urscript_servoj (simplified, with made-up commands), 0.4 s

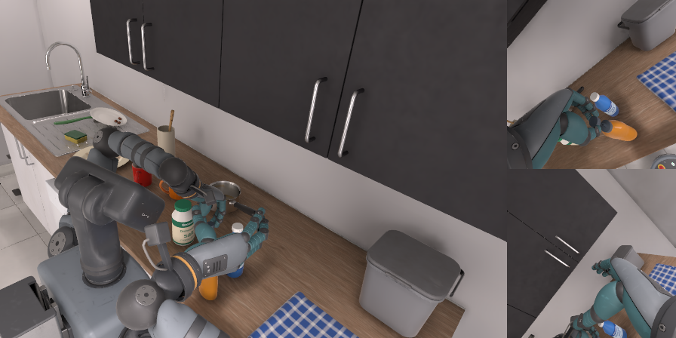R joints 152 69 -44 137 -78 105 -24, 222 -166 480, 72 69 -2, 69 -72 -1, 96, tips 15 -12 123, 21 106 124, 4 106 125, -13 106 121, -28 104 102. L joints 138 28 -89 115 101 -92 88, 353 25 265, 0 0 -100, -100 -2 0, 15, tips 16 -30 124, 24 -59 126, 7 -60 125, -11 -42 56, -22 -41 51. Torso joints 708. Camera -140 -519 872, 66 56 -51, 68 -73 9
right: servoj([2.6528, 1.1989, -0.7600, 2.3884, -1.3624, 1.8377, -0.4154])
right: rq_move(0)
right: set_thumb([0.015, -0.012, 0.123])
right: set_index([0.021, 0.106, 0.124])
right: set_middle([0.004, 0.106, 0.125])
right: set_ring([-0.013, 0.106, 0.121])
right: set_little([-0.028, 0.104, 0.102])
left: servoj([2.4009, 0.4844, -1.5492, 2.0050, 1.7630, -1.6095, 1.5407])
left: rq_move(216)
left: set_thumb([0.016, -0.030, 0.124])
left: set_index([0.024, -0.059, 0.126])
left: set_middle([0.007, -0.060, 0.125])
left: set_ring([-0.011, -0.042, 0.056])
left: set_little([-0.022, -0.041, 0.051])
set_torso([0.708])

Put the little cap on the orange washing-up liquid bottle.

right: servoj([2.6534, 1.1960, -0.7612, 2.3844, -1.3646, 1.8389, -0.4172])
right: set_index([0.021, 0.107, 0.124])
right: set_middle([0.004, 0.107, 0.125])
right: set_little([-0.028, 0.105, 0.102])
left: servoj([2.4014, 0.4875, -1.5853, 2.0478, 1.7483, -1.5702, 1.5740])
left: rq_move(255)
left: set_thumb([0.016, -0.043, 0.121])
left: set_index([0.023, -0.053, 0.123])
left: set_middle([0.006, -0.054, 0.123])
left: set_ring([-0.011, -0.043, 0.056])
set_torso([0.707])
